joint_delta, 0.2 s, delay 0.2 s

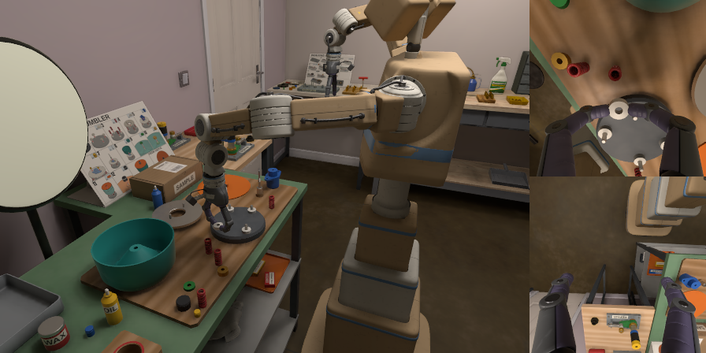R joints -23 137 37 121 -68 38 63, 317 -350 1156, 0 0 -100, 0 100 0, 126, tips 0 -74 146, 0 74 147. L joints 93 40 -112 67 -72 10 -86, 454 404 925, -1 0 -100, 91 -41 -1, 21, tips 0 21 130, 0 -17 130. Torso joints 576. Base. Camera 5 1092 1495, 36 -82 -45, -92 -39 -1

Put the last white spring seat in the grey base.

R501499500501500500500500 L494448517486493498547485t500495498i500508497
